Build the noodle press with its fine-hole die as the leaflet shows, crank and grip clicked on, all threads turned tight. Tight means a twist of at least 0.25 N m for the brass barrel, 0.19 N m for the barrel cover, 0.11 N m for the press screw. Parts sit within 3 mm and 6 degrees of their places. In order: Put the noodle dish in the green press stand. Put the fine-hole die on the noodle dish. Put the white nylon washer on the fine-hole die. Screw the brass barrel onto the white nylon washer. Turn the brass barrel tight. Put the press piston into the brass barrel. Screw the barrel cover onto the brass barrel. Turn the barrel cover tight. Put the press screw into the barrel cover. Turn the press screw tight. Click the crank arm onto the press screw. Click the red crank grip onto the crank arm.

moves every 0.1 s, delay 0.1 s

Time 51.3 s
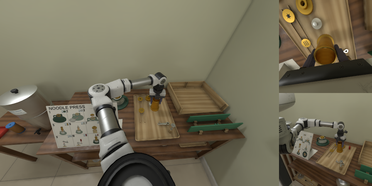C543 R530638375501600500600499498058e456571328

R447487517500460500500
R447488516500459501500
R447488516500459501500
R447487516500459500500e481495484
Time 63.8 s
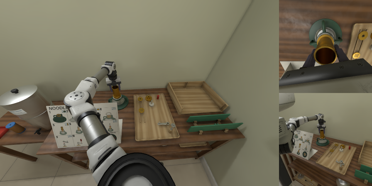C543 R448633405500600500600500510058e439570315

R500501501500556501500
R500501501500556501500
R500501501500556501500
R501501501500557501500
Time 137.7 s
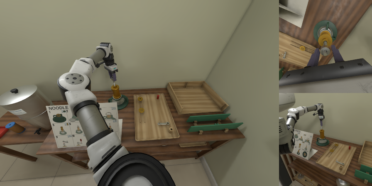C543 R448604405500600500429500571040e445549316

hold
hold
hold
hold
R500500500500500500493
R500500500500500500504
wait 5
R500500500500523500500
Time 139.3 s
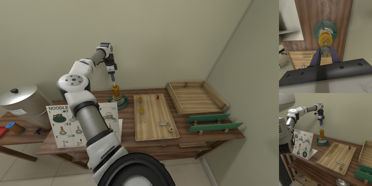C543 R448604405500600500483500599029e444550315

R499501501500559500500
R500501501500559500500
R500501501500559500500
R500501501500559500500
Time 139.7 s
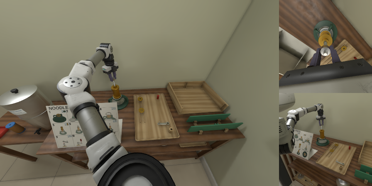C543 R448604405500600500562500578029e443552316

R500502501500559500500
R500502501500559500500
R500502502500559500500
R500502502500559501500
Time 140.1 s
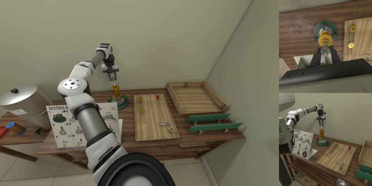C543 R448605405500600500600500507029e442554316

R500502502500559501500
R500502502500559500500
R501502501500559500500
R501502501500559500500
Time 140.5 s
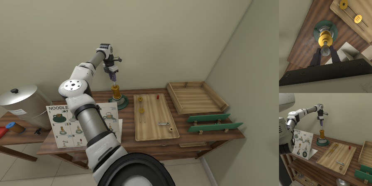C543 R448605405500600500572500431029e442556316

R501502501500559500500
R501502501500559500500
R501502501500560500500
R501502501500560500500
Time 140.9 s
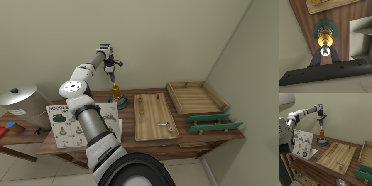C543 R448606405500600500498500400029e442557316

R501502500500559500500
R501502500500559500500
R501502500500559500500
R501502500500559500500
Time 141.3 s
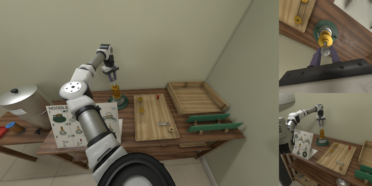C543 R448606405500600500424500435029e442558316

R501502500500555500500
R501502500500536500500
R501501500500515500500
hold
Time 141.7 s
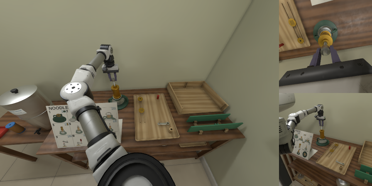C543 R448606405500600500400500493029e442559316

hold
R500501500500500500511
hold
hold
hold
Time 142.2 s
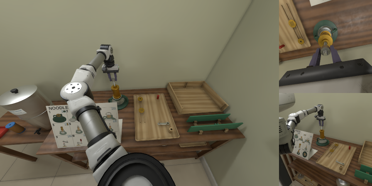C543 R448606405500600500400500493040e442559316

R500500499500496500500
R500500499500476500500
R500500500500455500500
R500500501500444500500
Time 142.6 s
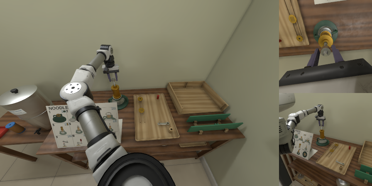C543 R448607405500600500404500472040e442559316

R500499500500442500500
R500499500500441500500
R500500500500441500500
R500501500500441500500
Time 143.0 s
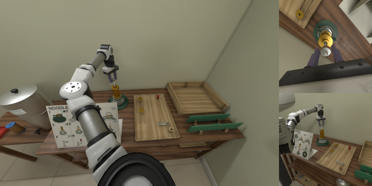C543 R448606405500600500465500406040e442558316

R500500500500441500500
R500500500500441500500
R500500500501441500500
R500500500501441500500
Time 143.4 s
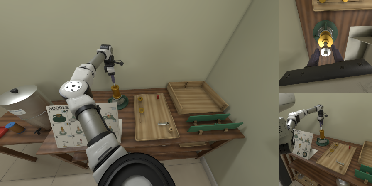C543 R448607405500600500546500411040e442557316

R500499500500441500500
R500499500500441500500
R500500500500441500500
R500500500500441500500
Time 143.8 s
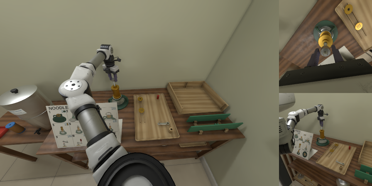C543 R448606405500600500593500464040e442556316

R500500500500441500500
R500500500501442500500
R500500500501442500500
R500500500500441500500
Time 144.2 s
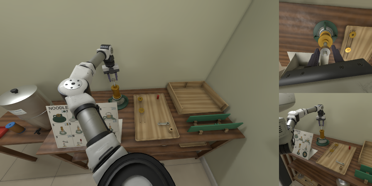C543 R448607405500600500589500545040e442555316

R500500501500441500500
R500500500500441500500
R500500500500441500500
R500500500500441500500
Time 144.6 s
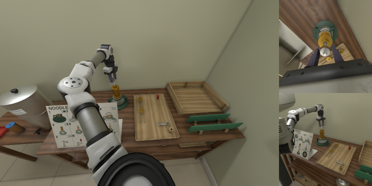C543 R448607405500600500516500599040e443552316

R500500500500441500500
R500499500501441500500
R500500500501445500500
R500500500500464500500
